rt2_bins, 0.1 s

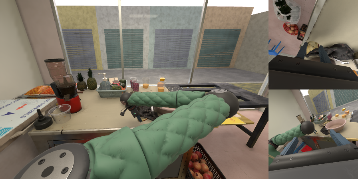R 702 -77 1217, -9 99 -7, 97 7 -21, 110. L 567 589 870, 43 -19 -88, 40 92 0, 40. Camera 120 72 1393, 56 73 -38, 79 -61 -1

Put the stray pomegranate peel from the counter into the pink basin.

0 128 128 128 128 128 128 0 131 129 133 127 127 128 168
